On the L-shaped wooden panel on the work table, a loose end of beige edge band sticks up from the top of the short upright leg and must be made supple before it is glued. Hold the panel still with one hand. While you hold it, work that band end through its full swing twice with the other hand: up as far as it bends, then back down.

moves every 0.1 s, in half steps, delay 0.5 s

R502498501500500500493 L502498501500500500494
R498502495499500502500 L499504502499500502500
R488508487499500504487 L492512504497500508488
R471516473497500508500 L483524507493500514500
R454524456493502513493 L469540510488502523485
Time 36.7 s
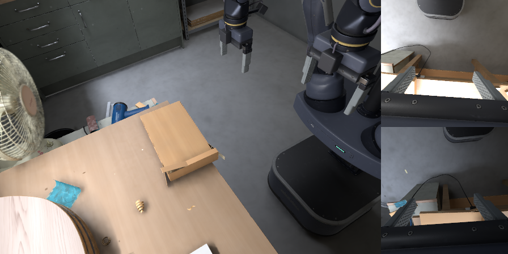C549 R520623426500600500547500412110e584574471 L562600355500600500548500412110e634574355

R442530443490502516500 L459552513486502529500
R434534434489502519493 L454556516484502533494
R432534429490502522500 L450558516483502534500
R436530428491502520494 L450558516482502534494
R439530427491500520500 L450556514481500536500
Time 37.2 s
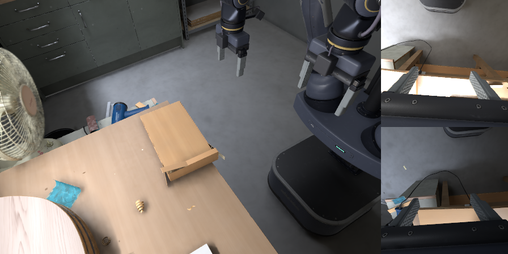C549 R515626422496600498547500412091e582574469 L559604356492600497548501412092e636573355

R437530427488500521493 L450556516483500536494
R440526425488502521500 L450556516483502536500
R445524427489502519493 L450556516482502534494
R448522424491502520500 L450556514482502534500
R449522422490502522494 L448554515483502536494
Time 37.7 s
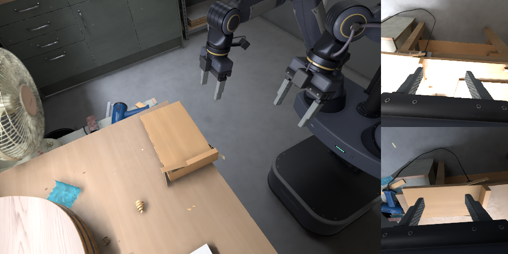C549 R497635404479597490545501411077e573578459 L546620360463591482546501411079e644571356

R455518424488502521500 L448550514483502536500
R457516425488502521493 L448552515481502536494
R460514426491502520500 L448550514482502534500
R465512424491500520500 L447548511483502534500
R471510426489500519500 L448546509483502534500
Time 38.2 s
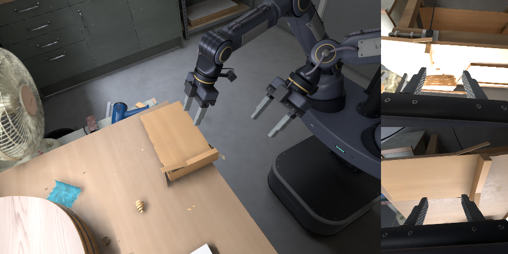C549 R481643383462591482544501410057e564585446 L531636364436570469545501411062e641571361

R476506430489502519500 L449542507484502533500
R482502443492502516500 L454530503486502529500
R487502453493500513500 L461522501489502524500
R492500468495500509500 L473510499494502517500
R497500480497500508500 L484504497497500509500
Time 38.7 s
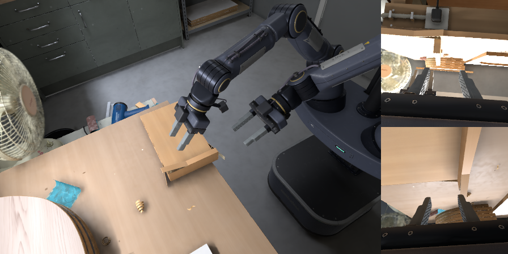C549 R469647363446580475543501410050e559594432 L517650368418541461543500410055e628575382

R499498491 L492500497498500506500
L498498499
R503498499
hold
hold
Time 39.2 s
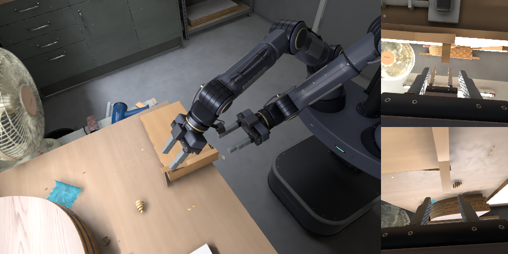C549 R465649350437571471542500409050e559601422 L506657368411519459542500409055e611587391

hold
R504498501
L504496499
R504496501
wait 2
R500500500 L498502499
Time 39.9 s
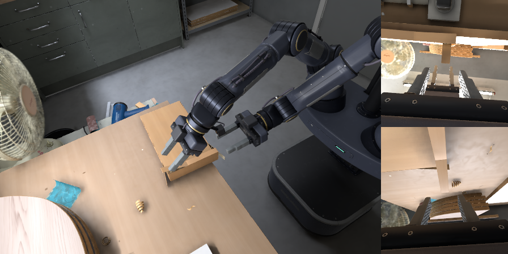C549 R465649349436571470542500409050e559601421 L505657368410517459542500409055e610588391

R493510495 L486516493498500499500
R482522490500500500490 L469532485498500499489
R477530488 L457538478
R477530488500500500477 L453536477500500500477e455544497
R482520490 L464522483
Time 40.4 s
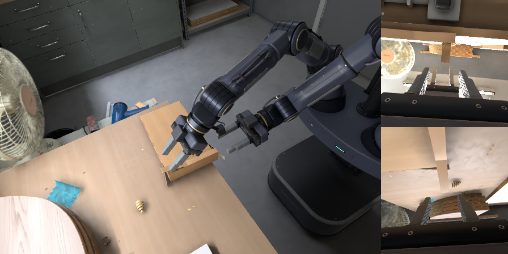C549 R465649349436571470542500409050e559601421 L506657368410517459542500409055e610588390

R489510496 L479510488
R498502499 L491502495
R503500499
hold
L502498501500498500460
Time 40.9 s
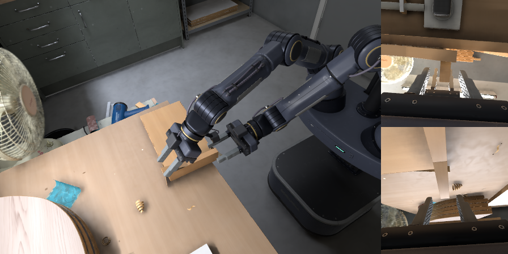C549 R460655347436571471542500409037e555609418 L496665364411517459542500409055e601596390

L502498501500498500468
L502498501
hold
hold
hold
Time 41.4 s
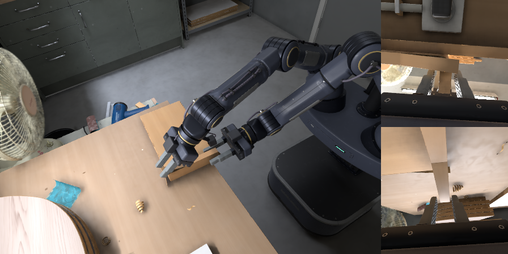C549 R458657346436571470542500409027e554612417 L493667362411517459542499409032e599598389

R502498501499500502497
hold
hold
hold
hold
R504498501500500500497
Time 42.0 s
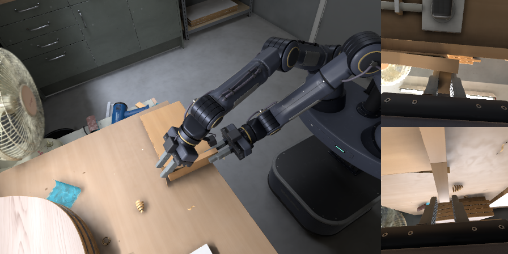C549 R458657346436571470542500409027e554612417 L493666362411517458543500410018e599598389

hold
R502498501500500500497
R502498501
R502498501500500500497
hold
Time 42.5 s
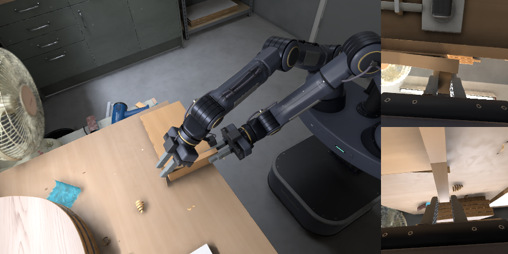C549 R458657346435570470542500409021e554611417 L493666362411517458543500410018e599598389

hold
R504492501
R505484504
R511474506
R520462509
R527458514
R533462516
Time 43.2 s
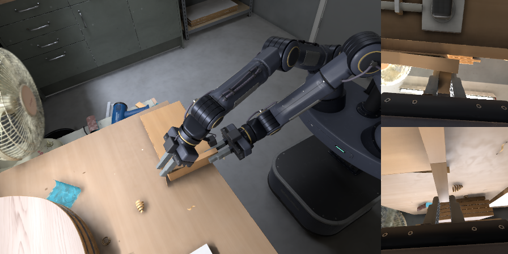C549 R458657346436571470542500409017e554611417 L493666362411517458543501410018e599598389

R531470515
R526480511501502498500
R516490508
hold
hold
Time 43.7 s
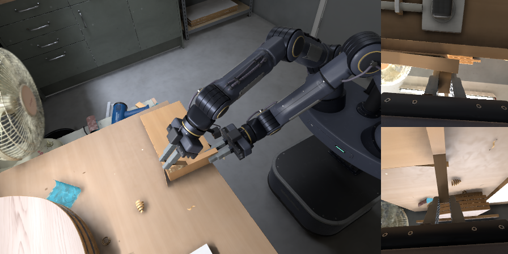C549 R462649348436570470542500409018e557605419 L493666362411518458543501410018e599598389

hold
R496502499
R489508494
R478520490
R471532486
R471542486
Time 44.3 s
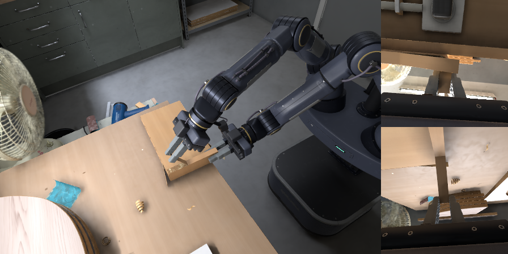C549 R467645350436571470542500409017e560598422 L493666362411518458543501410018e599598389

R475546487
R482548491
R491546495
R499532497
R502518501
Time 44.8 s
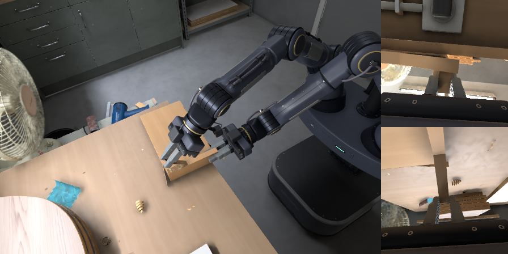C549 R462650348436571471542500409018e557605419 L493666362411518458543501410018e599598389

R502500501
R502488501
R506468502
R511448504
R520444509
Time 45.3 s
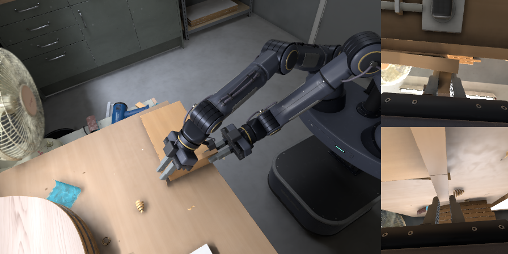C549 R457662346436571471542500409018e553613416 L493666362411518458543501410018e598598389

R529444513
R534454517
R534462517
R528476512
R520486509
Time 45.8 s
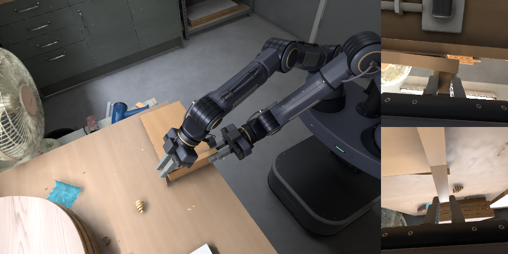C549 R458656346436571470542500409018e554611417 L493666362411518458543501410018e599598389

hold
R506498502
R504498501
hold
hold
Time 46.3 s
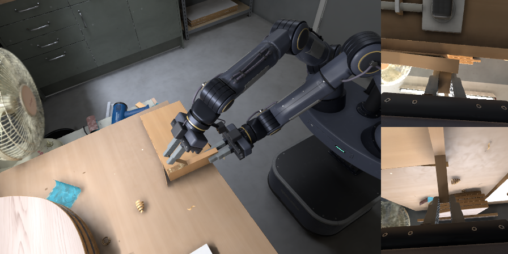C549 R466646350436571470542500409018e560600422 L493666362411518458543501410018e599598389

R496502499
R489508494
R476520489
R469532485
R471542486
R475548487
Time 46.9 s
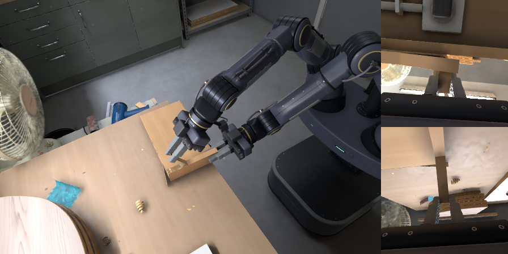C549 R467645350436571470542500409017e561598422 L493666362411518458543501410018e599598389

R484550492
R491544495
R499534497
R502516501
R502496501
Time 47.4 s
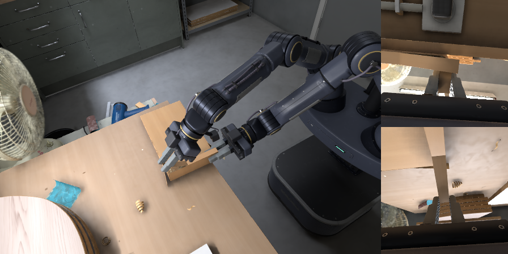C549 R460653347436571471542500409018e556608418 L493666362411518458543501410018e599598389

R502482501
R506470502
R508466503499500502500
R508480503
hold
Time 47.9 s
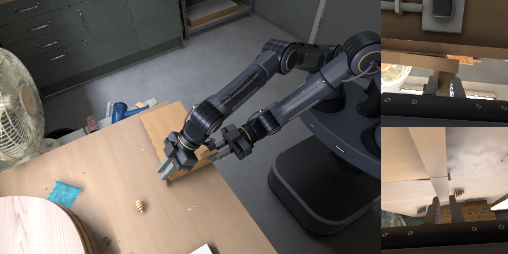C549 R457662346436571470542500409017e553613416 L493666362411518458543501410018e599598389

hold
R502498501500500500516 L502498501497502501516
hold
hold
hold
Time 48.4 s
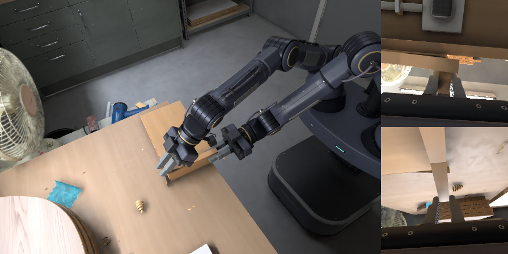C549 R458657346436570470542500409018e554611417 L493666362411518458543501410018e599598389

hold
L503498499498500499500
R504496499500500500540 L504498499498500499540
R511486504500500500540 L514492507500500500540
R518472509500500500540 L531488515500500500540
R533450516500500500540 L556478526499500502540
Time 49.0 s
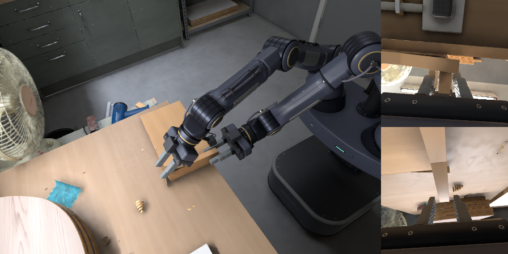C549 R458657346436571470542500409033e554611417 L493666362411517459542500409034e599598389

R544434520500500500536 L576472536500500500533e548458519
R550424522 L588468540e560454523
R547428523 L586470539
R538442518 L570476531
R528460512 L548484521
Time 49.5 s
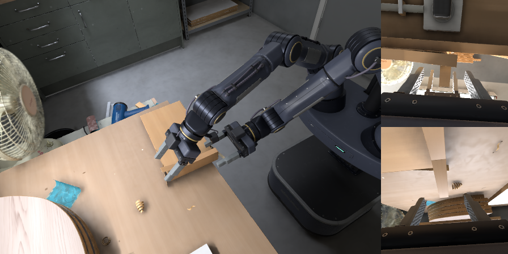C549 R461653347436571470542500409073e555608418 L498665365411517458542499409084e601596390

R513480507 L524492511
hold
hold
hold
hold
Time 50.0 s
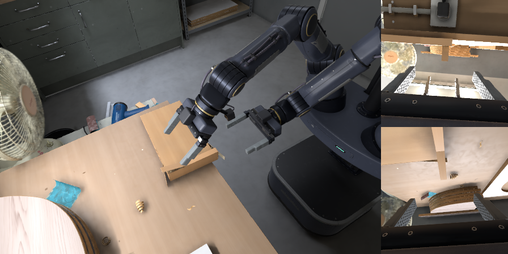C549 R472635352436570470542500409110e564593425 L518658374411518459542499409110e615585393

hold
hold
hold
hold
hold
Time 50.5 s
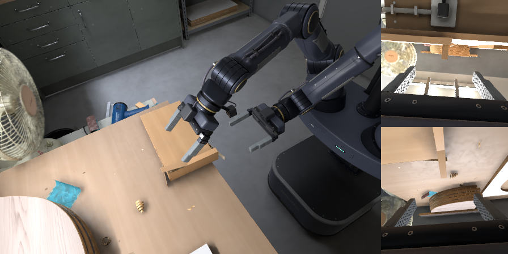C549 R473634353436571470542500409110e565591426 L520657375411518459542499409110e617583394

hold
hold
hold
hold
hold
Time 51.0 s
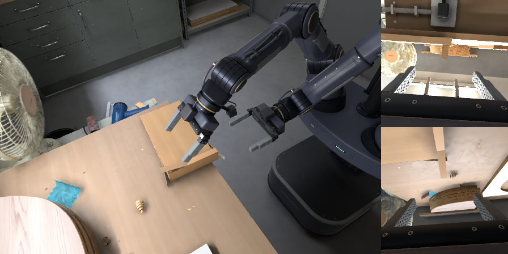C549 R473634353436571470542500409110e565591426 L520658375411518458542499409110e617583394

done
